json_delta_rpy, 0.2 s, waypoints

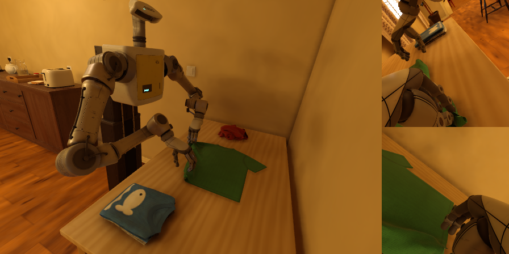R 425 -147 825, 17 0 -98, 98 0 17, 59, tips 12 13 134, 25 88 136, 7 88 135, -12 88 132. L 327 132 803, -4 0 -100, -20 98 0, 0, tips 19 -50 131, 27 -62 136, 5 -58 134, -12 -54 131. Base. Camera 715 -770 1313, -37 84 -39, 90 43 8

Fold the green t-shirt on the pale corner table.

{"right": {"position": {"x": 0.1, "y": 0.6, "z": -0.7}, "grip": 0.56, "thumb": {"thumb_x": -0.4, "thumb_y": -0.2, "thumb_z": -0.1}, "middle": {"middle_x": 0.0, "middle_y": 0.2, "middle_z": 0.0}, "ring": {"ring_x": 0.1, "ring_y": -0.4, "ring_z": 0.0}}, "left": {"position": {"x": 1.8, "y": 0.4, "z": -1.6}, "rotation": {"roll": 0.0, "pitch": 0.3, "yaw": -0.3}, "thumb": {"thumb_x": 3.7, "thumb_y": -33.2, "thumb_z": -20.6}, "index": {"index_x": -5.9, "index_y": 26.1, "index_z": -12.5}, "middle": {"middle_x": 0.3, "middle_y": 9.1, "middle_z": -5.4}, "ring": {"ring_x": 0.0, "ring_y": -0.9, "ring_z": 0.0}}, "base": {"forward": 0.1, "left": 0.1, "turn_left": 0.0}}
